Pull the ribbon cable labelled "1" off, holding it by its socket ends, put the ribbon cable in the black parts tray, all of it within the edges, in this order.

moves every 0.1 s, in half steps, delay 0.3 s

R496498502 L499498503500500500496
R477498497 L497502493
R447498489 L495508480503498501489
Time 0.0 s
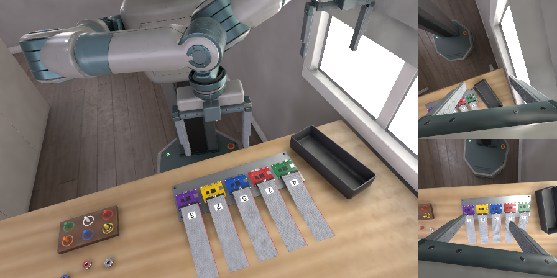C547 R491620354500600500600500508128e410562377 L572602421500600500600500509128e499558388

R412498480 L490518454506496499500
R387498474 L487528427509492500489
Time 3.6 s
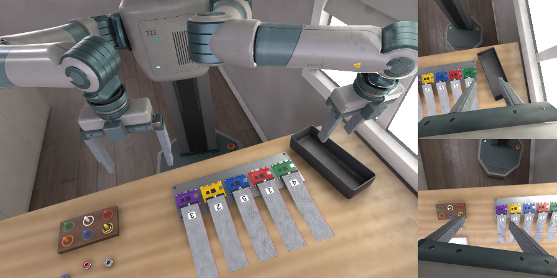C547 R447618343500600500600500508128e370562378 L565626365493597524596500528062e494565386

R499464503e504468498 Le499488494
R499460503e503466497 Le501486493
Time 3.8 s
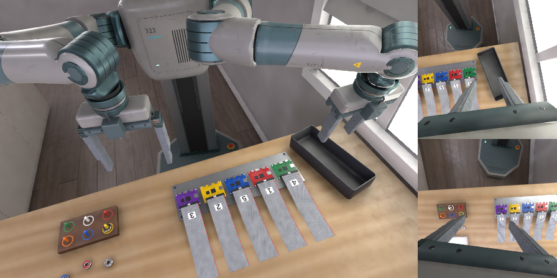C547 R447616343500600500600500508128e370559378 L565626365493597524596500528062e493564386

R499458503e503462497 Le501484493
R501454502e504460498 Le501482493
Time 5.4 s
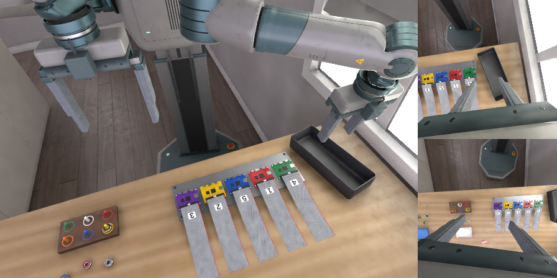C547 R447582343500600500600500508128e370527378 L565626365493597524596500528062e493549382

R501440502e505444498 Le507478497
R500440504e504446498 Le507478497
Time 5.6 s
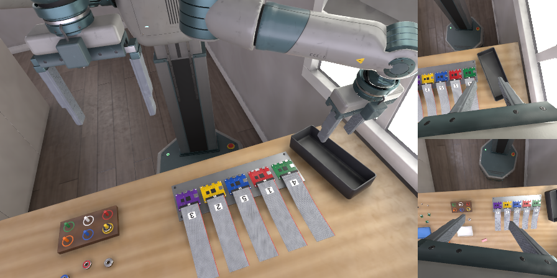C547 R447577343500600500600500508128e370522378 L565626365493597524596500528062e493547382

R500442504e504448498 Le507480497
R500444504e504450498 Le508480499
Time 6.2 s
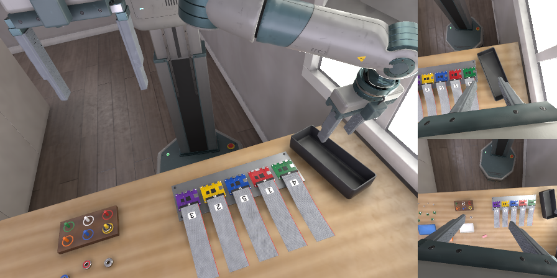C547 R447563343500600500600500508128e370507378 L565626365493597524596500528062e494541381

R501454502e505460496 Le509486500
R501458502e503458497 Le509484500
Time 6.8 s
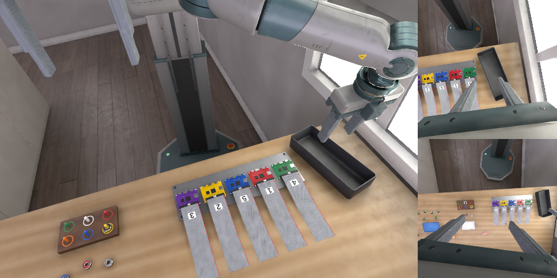C547 R447551343500600500600500508128e370495378 L565626365493597524596500528062e495536381

R499474503e505480498 L499496503e506492499
R499478503e505486498 Le504494500
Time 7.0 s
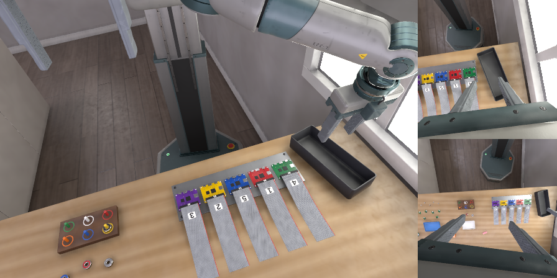C547 R447548343500600500600500508128e370492378 L565626365493597524596500528062e496534381

R500482504e505488498
R500486504 L501496502
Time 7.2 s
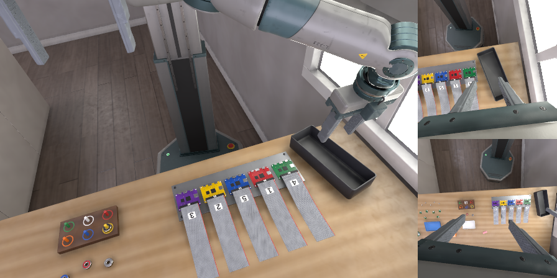C547 R447546343500600500600500508128e370489378 L565626365493597524596500528062e496533381

R499490503
R501494502
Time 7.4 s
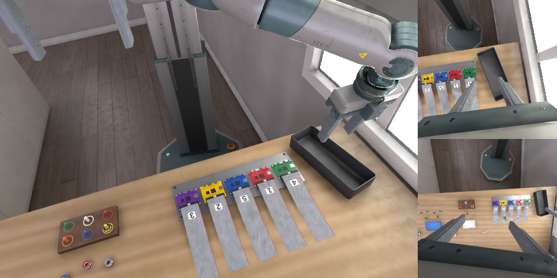C547 R447544343500600500600500508128e370488378 L565626365493597524596500528062e496533381

hold
hold
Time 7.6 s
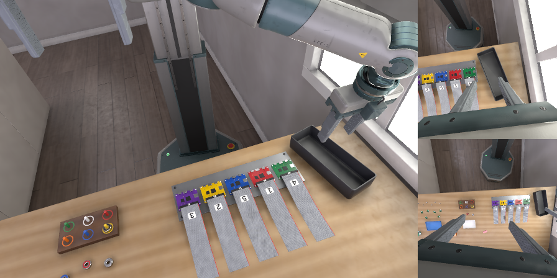C547 R447543343500600500600500508128e370487378 L565626365493597524596500528062e496532381

hold
L478512501
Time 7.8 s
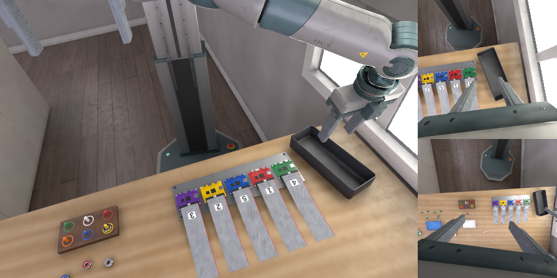C547 R447543343500600500600500508128e370486378 L565626365493597524596500528062e497532381

L456526496
L428546491
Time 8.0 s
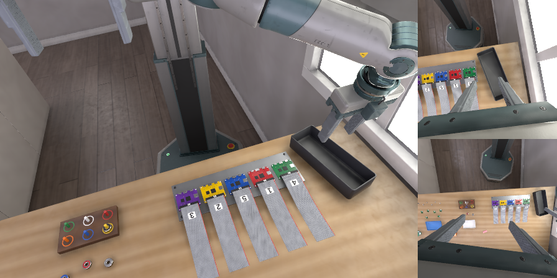C547 R447543343500600500600500508128e370486378 L565626365493597524596500528062e497532381

L414558488
L402566487e449520514
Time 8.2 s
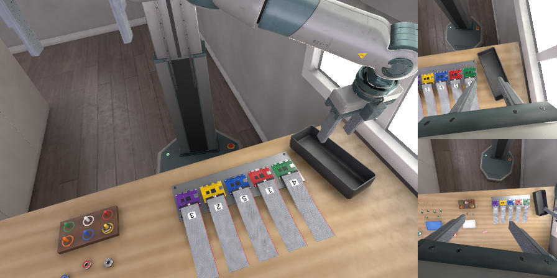C547 R447543343500600500600500508128e370486378 L564627364493597524596500528062e496532381

L398570487e464492507
L395570486e480470500
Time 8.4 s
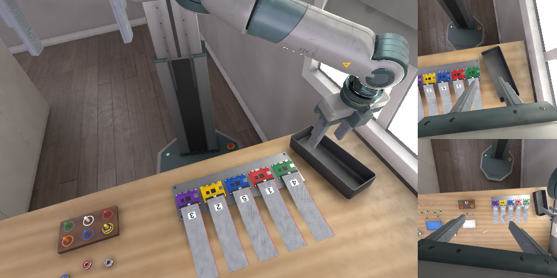C547 R447543343500600500600500508128e370486378 L558631363493597524596500528062e493534382

L397570485e491462500
L399566484e494474501
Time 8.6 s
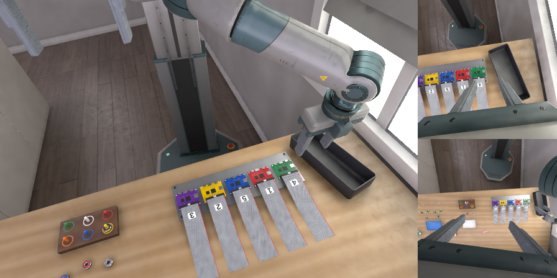C547 R447543343500600500600500508128e370486378 L550637362493597524596500528062e488536384

L405562484e496488502
L420554488e502504499
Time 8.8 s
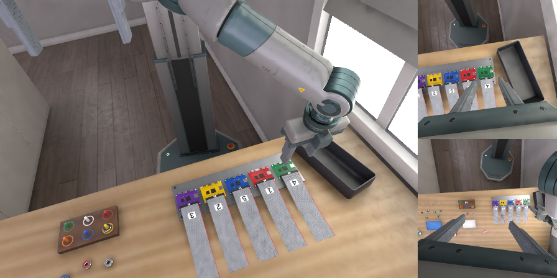C547 R447543343500600500600500508128e370486378 L541644361493597524596500529062e485534384

L439540492e504510498
L464522494e503504501
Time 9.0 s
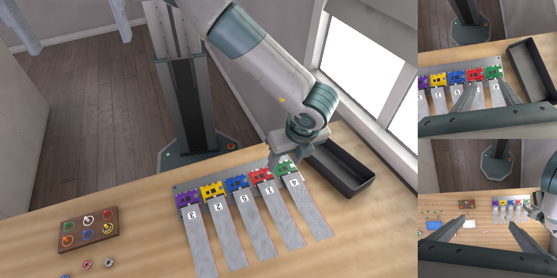C547 R447542343500600500600500508128e370486378 L532649359493597524596500528062e484531384

hold
hold
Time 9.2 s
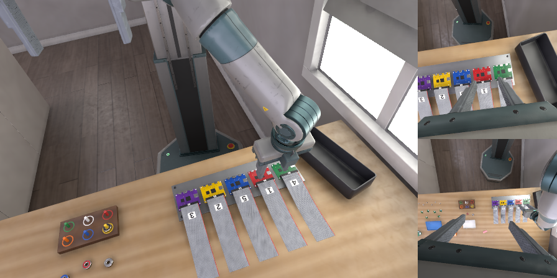C547 R447543343500600500600500508128e370486378 L526654358493597524596500528062e483531384

L499498503500500500500
hold
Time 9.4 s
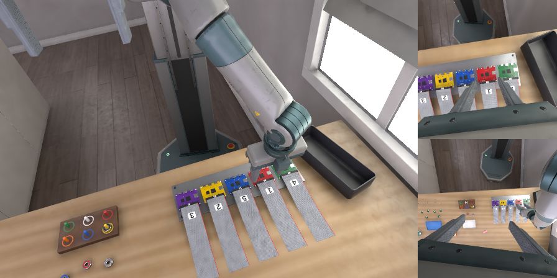C547 R447543343500600500600500508128e370486378 L523656357493597524596500528062e483531384

hold
hold
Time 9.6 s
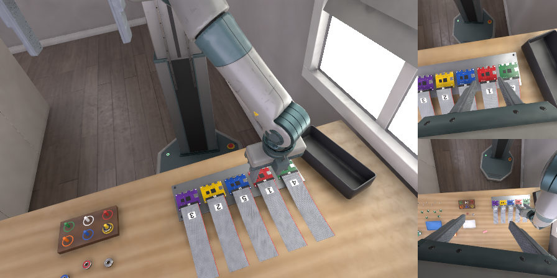C547 R447543343500600500600500508128e370486378 L522656357493597524596500528062e483531384

L502516504
L503532503
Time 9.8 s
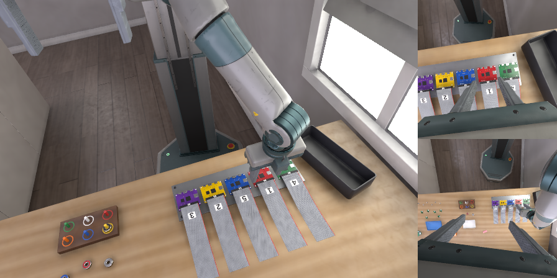C547 R447543343500600500600500508128e370486378 L522656357493597524596500528062e483531384

L503540503
L502538504
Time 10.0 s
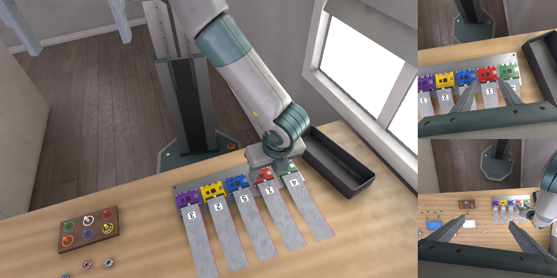C547 R447543343500600500600500508128e370486378 L522656357493597524596500528062e483531384

L501528502
L501520502
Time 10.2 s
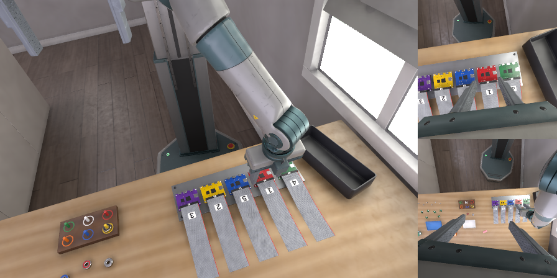C547 R447543343500600500600500508128e370486378 L522659357493597524596500528062e484533384

hold
hold
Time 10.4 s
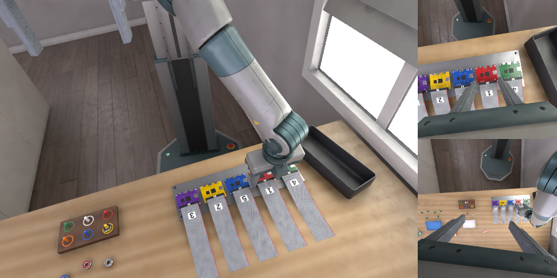C547 R447543343500600500600500508128e370486378 L522663357493597524596500528062e485536384

L502500504
L502500504500500500460
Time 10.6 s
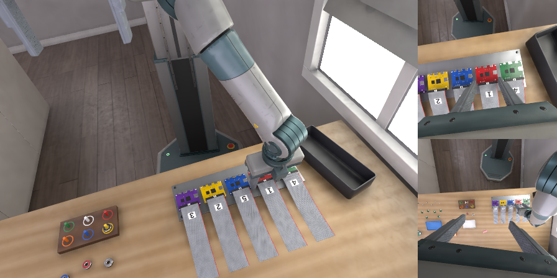C547 R447543343500600500600500508128e370486378 L522664357493597524596500528062e485538385

L500498504500500500460
L501498502500500500460
L499498503500500500490
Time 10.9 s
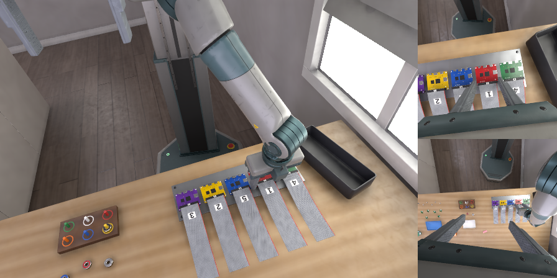C547 R447543343500600500600500508128e370486378 L523665357493597524596500528062e486538385

L499498503500500500490
L499498503500500500490
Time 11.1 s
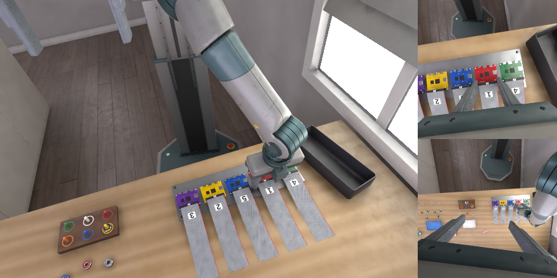C547 R447543343500600500600500508128e370486378 L523665357493597524596500528055e486538385

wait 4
L499496503499500498500
L496496502
L496496502500500496500
hold
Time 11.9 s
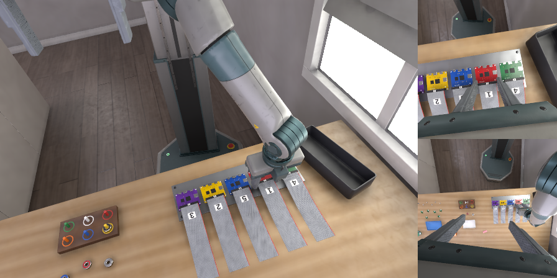C547 R447543343500600500600500508128e370486378 L523665357493597524596500528055e486538385

L501496502501500497500
L503496503500500500500
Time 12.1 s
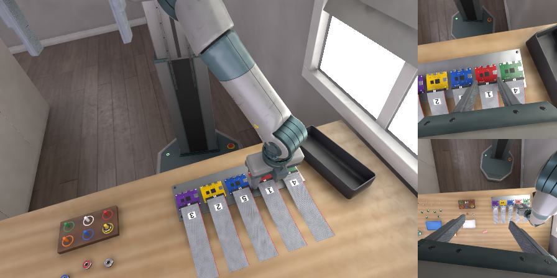C547 R447543343500600500600500508128e370486378 L523665357493597524596500528055e485538385

L504496505499500503500
L503496503498500505500
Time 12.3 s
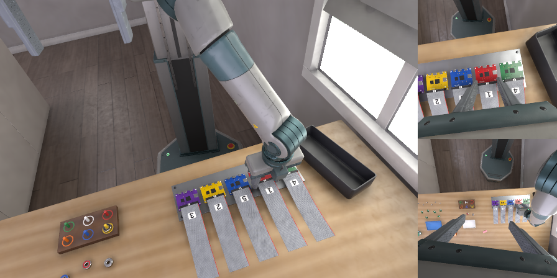C547 R447543343500600500600500508128e370486378 L523665357494597524596499528055e485538385

L501496502499500503500
L496496502500500500500
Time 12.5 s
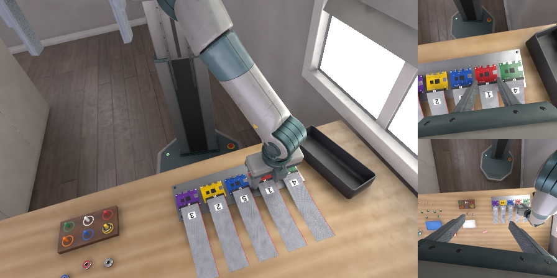C547 R447543343500600500600500508128e370486378 L523665357494597524596499528055e485538385

R502498505 L496496502501500497500
L496496502502500495500
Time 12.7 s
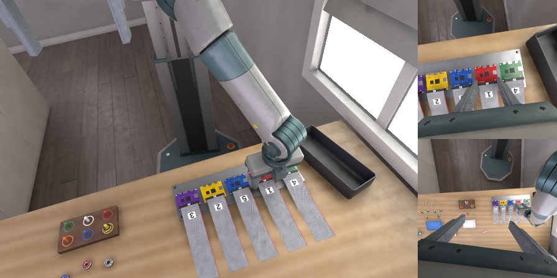C547 R446543343500600500600500508128e370486378 L523665357494597524596499528055e485538385

L501496502501500497500
L503494503498500501500
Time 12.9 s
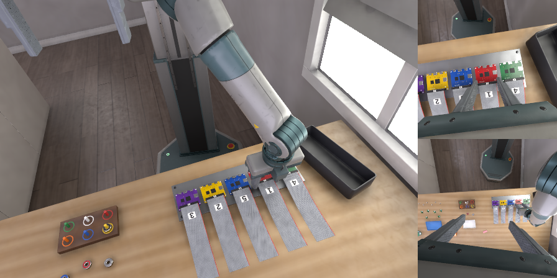C547 R447543343500600500600500508128e370486378 L523665357493597524596500528055e485538385

R499498503 L504494505498500505500
L503494503497500508500
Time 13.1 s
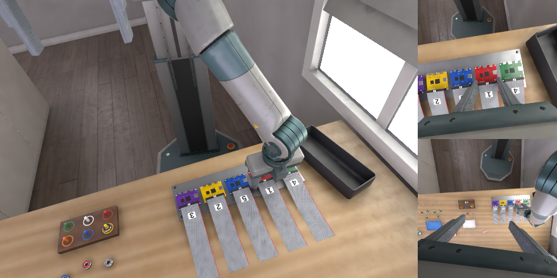C547 R447543343500600500600500509128e370486378 L523665357494597524596499528055e485538385

L501494502500500504500
L496494502500500500500
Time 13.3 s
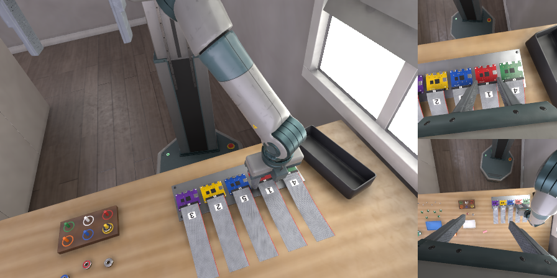C547 R447543343500600500600500508128e370486378 L523665357494597524596499528055e485538385

R502496504 L496494502501500493500
L496494502502500490500
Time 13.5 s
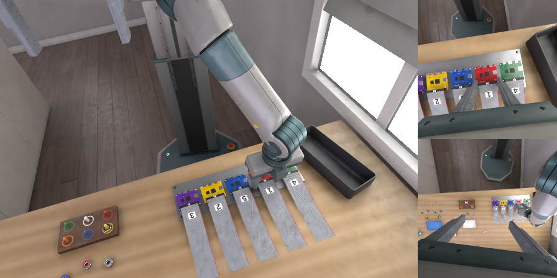C547 R446543343500600500600500508128e370486378 L523665357493597523596500528055e486538384

R497498503 L501494502502500495500
L503494503499500503500
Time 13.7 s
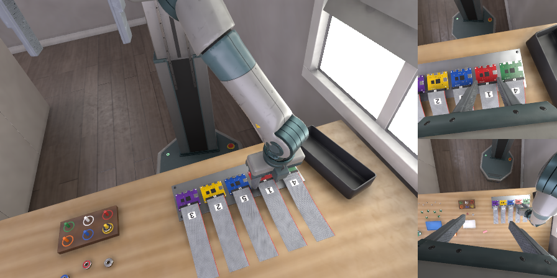C547 R447543343500600500600500508128e370486378 L523665357492597524596501528055e486538384

L503494503497500508500
L503494503496500511500e534492489
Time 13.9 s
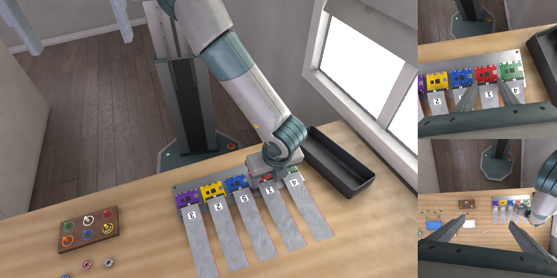C547 R447542343500600500600500508128e370486378 L523665357494597524596499528055e484538385

L499494503498500505500
L496494502501500497500
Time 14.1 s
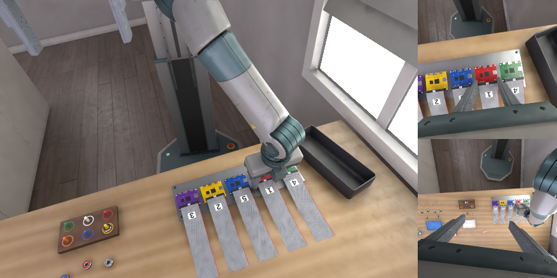C547 R447542343500600500600500508128e370486378 L523665357495597524596498528055e484538385

L496494502503500492500
L496494502503500488500
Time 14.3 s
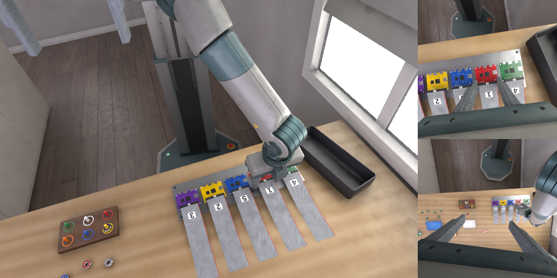C547 R446543343500600500600500508128e370486378 L523665357493597523596500528055e486538384

L501494502502500495500
L503494503499500503500
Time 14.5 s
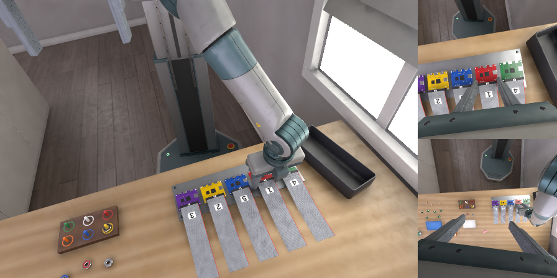C547 R447543343500600500600500508128e370486378 L523665357492597523596501528055e486537384

L504494505497500512500
L503494503496500515500
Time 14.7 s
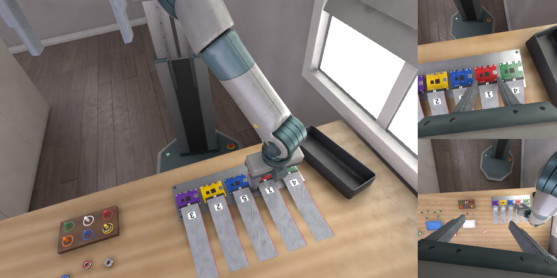C547 R447543343500600500600500508128e370486378 L523665357495597524596498528055e485537385

L501494502497500508500
L496494502502500495500
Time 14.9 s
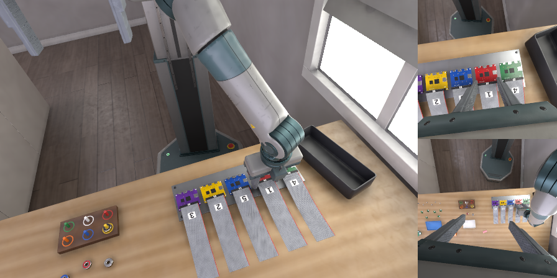C547 R447543343500600500600500508128e370486378 L523664357496597524596497528055e485538385

L496494502505500487500e483510506
L496494502505500482500
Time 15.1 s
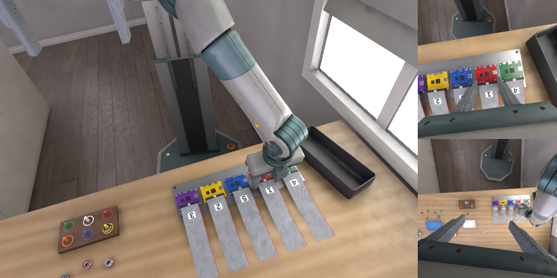C547 R446543343500600500600500508128e370486378 L523664357492597523596501528055e487537384

L501494502501500493500
L503494503498500505500
